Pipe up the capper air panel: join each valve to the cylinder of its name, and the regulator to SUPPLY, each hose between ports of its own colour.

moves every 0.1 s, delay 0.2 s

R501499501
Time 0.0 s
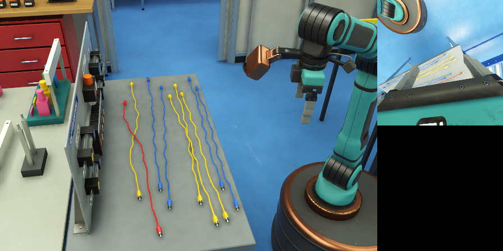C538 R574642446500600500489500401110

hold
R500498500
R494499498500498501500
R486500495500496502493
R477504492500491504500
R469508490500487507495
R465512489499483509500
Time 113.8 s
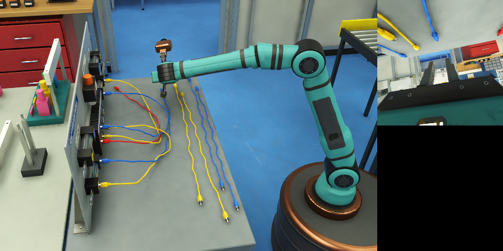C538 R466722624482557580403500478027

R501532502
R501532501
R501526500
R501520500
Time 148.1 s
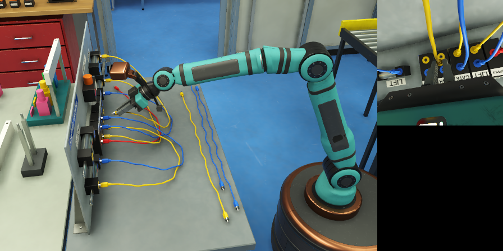C538 R428711540419557487516500401014

R484515497
R484510497
R486504498
R488500498
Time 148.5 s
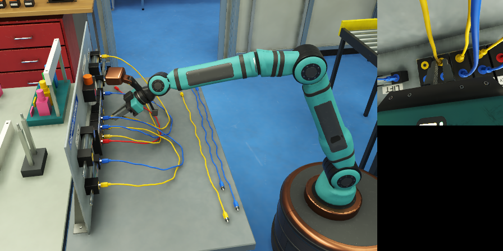C538 R423717539419557487516500401014

R490500499
R490499499499500501500
R488500499499501502500
R486500499
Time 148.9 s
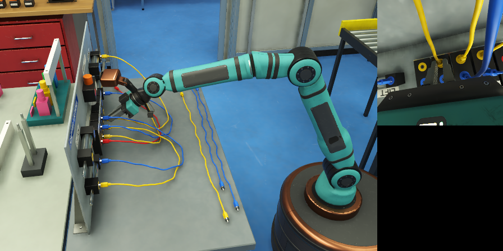C538 R419717538419557487517500401014

R486500499500501503500
R486500499
R486500499
hold
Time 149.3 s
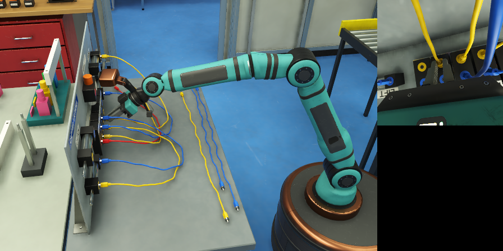C538 R418717538420558486516500401014

hold
R497499500500501502500
R503499501500501501500
R504499501
hold
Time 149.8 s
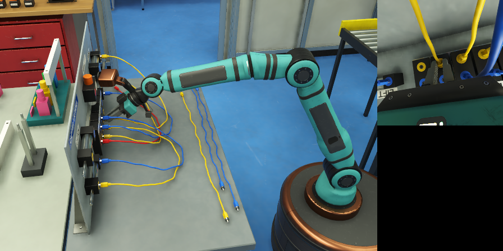C538 R417717538419558487516500401014

R503498501500500500500
hold
hold
R503498501500500499516
hold
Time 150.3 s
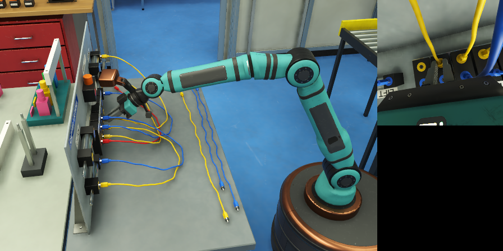C538 R417717538419557487516500401014

hold
hold
hold
hold
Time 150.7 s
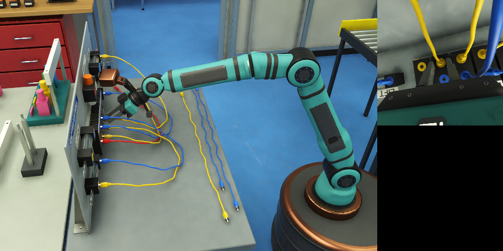C538 R418717538419558487516500401030

R502498501
R504497501
R509495502
R516491502
R528484501500498501500
R538479499500496501500
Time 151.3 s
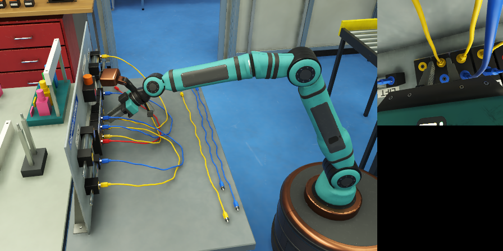C538 R420717538419558487516500401030

R549476494500492500500
R556475488500487500500
R561476481500482500500
R562478475500479500500
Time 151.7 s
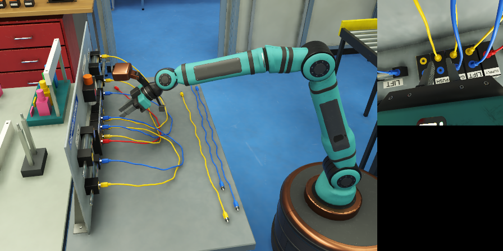C538 R433710537420557482522500402030

R562481469500477499500
R562484466500477499500
R561486462499476499500
R560488460499476499500
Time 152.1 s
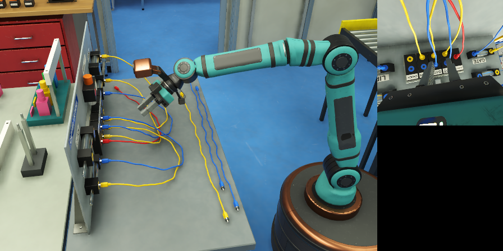C538 R455703528427557463546501411030

R559490456499476499500
R558491454500476500500
R556493452500476500500
R555496450500476499500
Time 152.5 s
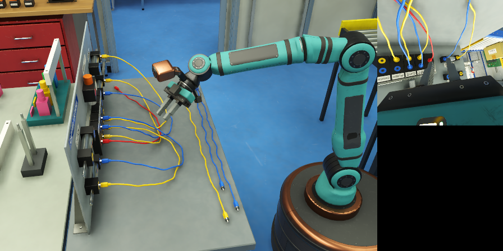C538 R476699514440557444569500427030

R553498448499476499500
R551500446499476499500
R548502445500476499500
R547504443500476499500
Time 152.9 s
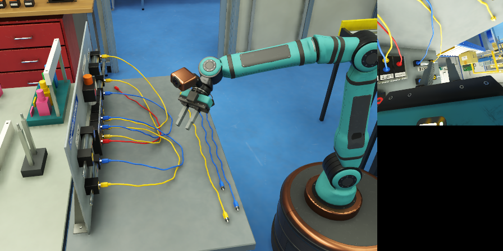C538 R495698496458557429586501450030

R544508442500476499500
R541510441500476499500
R537513440500476499500
R534516440499477499500
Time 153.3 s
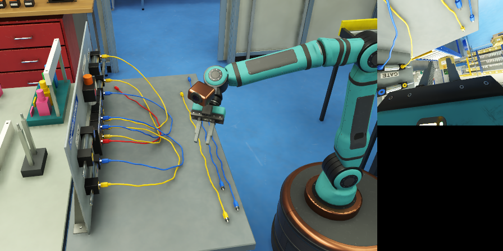C538 R511700476480558421597501476030

R531519440499478500500
R527523441499479500500
R522529444500482499500
R517533449500487499500
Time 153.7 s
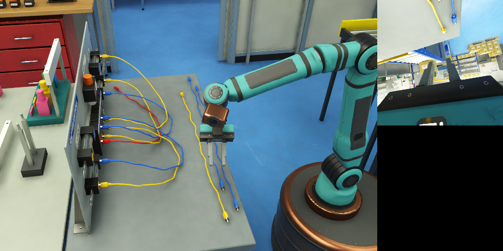C538 R522706455502557418600501503030

R512533460500492499500
R509528472
R505518486
R503509494
